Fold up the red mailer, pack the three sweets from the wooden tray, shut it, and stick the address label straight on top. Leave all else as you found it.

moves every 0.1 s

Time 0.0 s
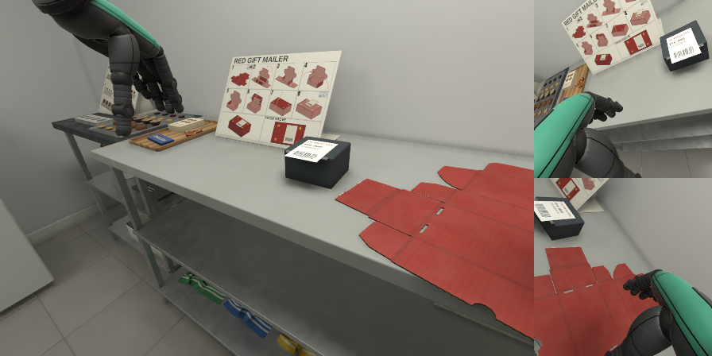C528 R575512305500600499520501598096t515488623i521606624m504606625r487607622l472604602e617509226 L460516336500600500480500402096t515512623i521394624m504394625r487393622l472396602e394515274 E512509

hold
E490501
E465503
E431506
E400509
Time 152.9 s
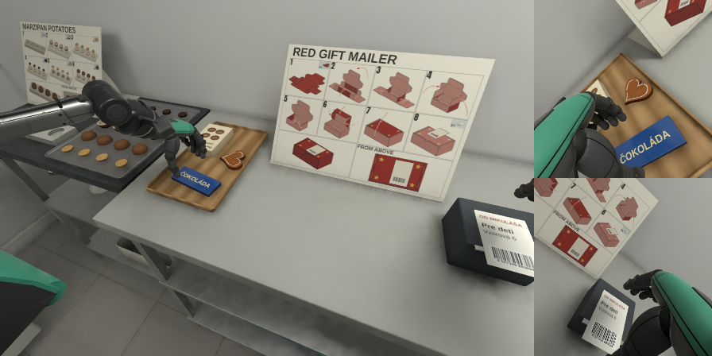C544 R586571299506599513536486592096t515488623i521606624m504606625r487607622l472603603e624540201 L450593365500600500449500414066t515493625i521413626m504412625r488411621l473409609e382533280 E522538

Lt500502500i500499500m500499500
L500503500t500504500
L500512502500502500500
L500521503500503500500
L500524503
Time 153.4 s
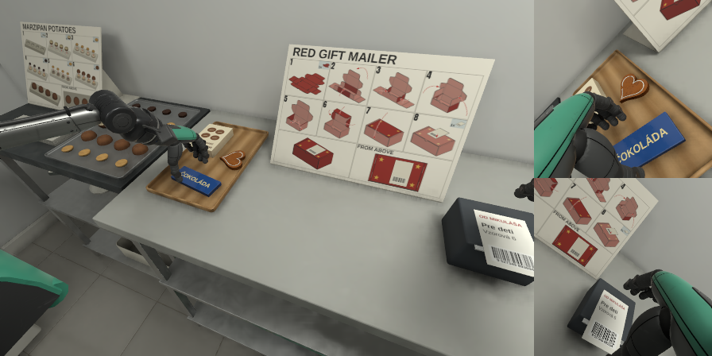C544 R586571299506599513536486592096t515488623i521606624m504606625r487607622l472603603e624540201 L450599365500600500447499416068t515494625i521412626m504411625r488411621l473409609e383534281 E522538

L500522502
L500518500
L500514500
L500511500
L500509500
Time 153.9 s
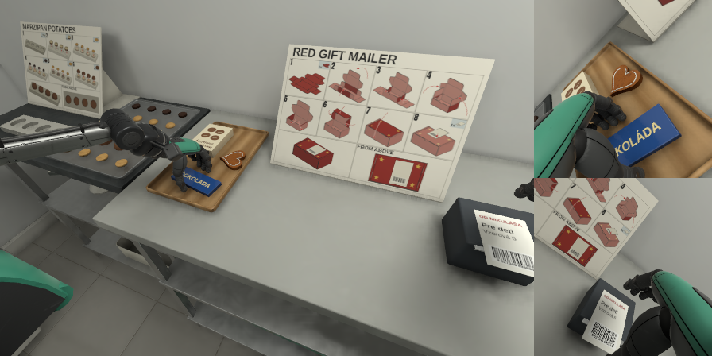C544 R586571299506599513536486592096t515488623i521606624m504606625r487607622l472603603e624541201 L450606366500600500446500416067t515495625i521412626m504412625r488411621l473409609e384536283 E522538

L500507499
hold
Lt500496500i500502500m500501500
Lt500494500i500503500
Lm500502500r500505500l500501500
L499506499t501489500i500506500m500504500r500507500l500507501
L499504499t501483499i500509500m500506500
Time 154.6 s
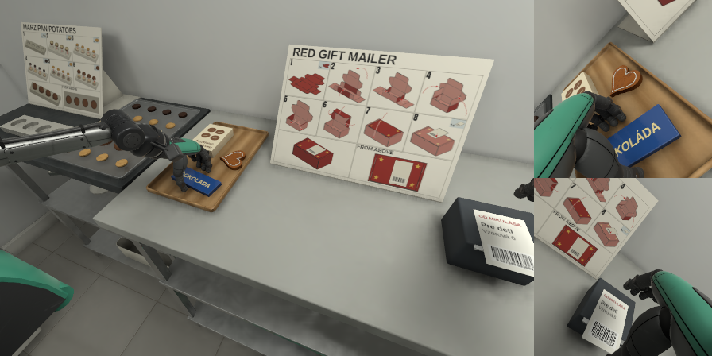C544 R586571299506599513536486592096t515488623i521606624m504606625r487607622l472603603e624541201 L450606366500600501447500415066t515494625i521413625m504413625r488415621l473412609e384537283 E522538

L499504500t501483499i500510500l500505500
Lt501484498i500511499m500506499r500505500l500505500
Lt501487498i500512499m500508500r500508500l500507500
Lt501488498i500513499m500508500r500508500l500507500
Lt500487498m500507500r500502500l500505500
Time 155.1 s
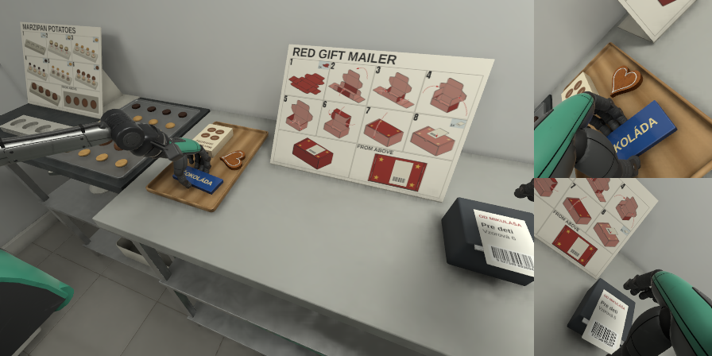C544 R586571299506599513536486592096t515488623i521606624m504606625r487607622l472603603e624540201 L450606366500600501446501416046t516481624i521420625m504421625r488422622l473423609e384537283 E522538

Lm500507499l500503500
Lr500501500
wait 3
L499501498
L499495498
L499488499
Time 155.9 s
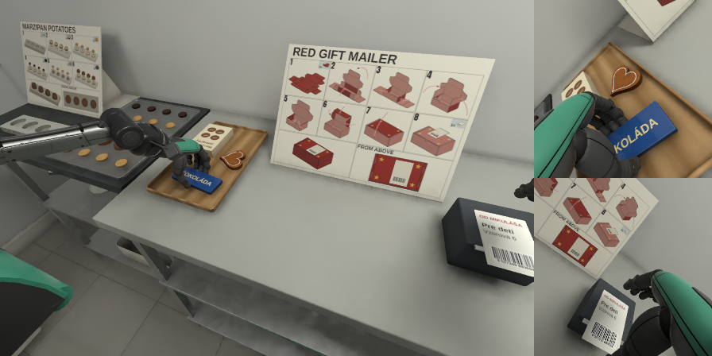C544 R586571299506599513536486592096t515488623i521606624m504606625r487607622l472603603e624540201 L450605366500600500447500415045t516482624i521421625m504422625r488422622l473426609e384536282 E522538

L500481500t500485497m501505499
L500473500
L500465499
L500469499
L500484499500501500500
